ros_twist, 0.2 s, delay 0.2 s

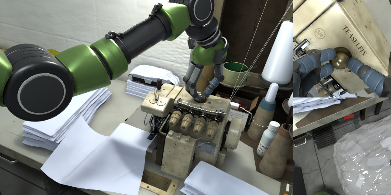R 608 -22 157, 41 39 -82, 52 -84 -15, 126, tips 0 -75 146, 12 74 147, -12 74 147. L 776 403 234, -1 0 -100, 100 3 -1, 16, tips 0 16 146, 12 -17 147, -12 -18 147. Camera 433 -81 569, 30 79 -53, 94 -33 3

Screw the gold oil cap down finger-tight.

right_twist: {linear: {x: 0.000, y: 0.000, z: 0.000}, angular: {x: 0.00, y: 0.00, z: 0.00}}
right_gripper: {position: 0.126}
right_thumb: {thumb_x: 0.000, thumb_y: 0.000, thumb_z: 0.000}
right_index: {index_x: 0.000, index_y: 0.000, index_z: 0.000}
right_middle: {middle_x: 0.000, middle_y: 0.000, middle_z: 0.000}
left_twist: {linear: {x: 0.000, y: 0.000, z: 0.000}, angular: {x: 0.00, y: 0.00, z: -0.33}}
left_gripper: {position: 0.001}
left_thumb: {thumb_x: 0.000, thumb_y: 0.000, thumb_z: 0.000}
left_index: {index_x: 0.000, index_y: 0.000, index_z: 0.000}
left_middle: {middle_x: 0.000, middle_y: 0.000, middle_z: 0.000}
